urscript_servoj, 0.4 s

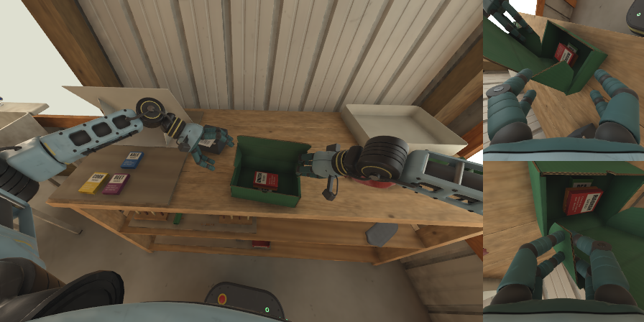R joints 98 64 -102 127 -109 49 159, 487 -122 1001, 48 41 -78, -15 91 39, 0, tips 18 -4 130, 19 8 132, -19 8 131, -19 -4 129. L joints 76 67 -78 104 -53 58 140, 482 148 1025, 8 -78 -62, -38 55 -74, 89, tips 19 53 131, 19 -53 131, -19 -53 131, -19 53 131. Torso joints 699. Base. Head 10 48. Camera 130 14 1398, 66 12 -74, 17 -98 0
servoj([1.7135, 1.1083, -1.7773, 2.2135, -1.8943, 0.8498, 2.7671]) # right
rq_move(255) # right
set_thumb([0.018, -0.004, 0.130]) # right
set_index([0.019, 0.008, 0.132]) # right
set_middle([-0.019, 0.008, 0.131]) # right
set_ring([-0.019, -0.004, 0.129]) # right
servoj([1.3306, 1.1686, -1.3587, 1.8195, -0.9282, 1.0188, 2.4348]) # left
rq_move(52) # left
set_thumb([0.019, 0.053, 0.131]) # left
set_index([0.019, -0.053, 0.131]) # left
set_middle([-0.019, -0.053, 0.131]) # left
set_ring([-0.019, 0.053, 0.131]) # left
set_torso([0.699])
set_base([0.000, 0.000, 0.0000])
set_head([0.1751, 0.8371])

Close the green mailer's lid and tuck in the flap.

servoj([1.7121, 1.1085, -1.7776, 2.2070, -1.8864, 0.8453, 2.7583]) # right
set_thumb([0.018, 0.016, 0.119]) # right
set_index([0.019, -0.031, 0.099]) # right
set_middle([-0.019, -0.031, 0.099]) # right
set_ring([-0.019, 0.026, 0.108]) # right
servoj([1.2047, 1.0838, -1.3763, 1.5643, -0.5174, 1.0682, 2.4149]) # left
rq_move(51) # left
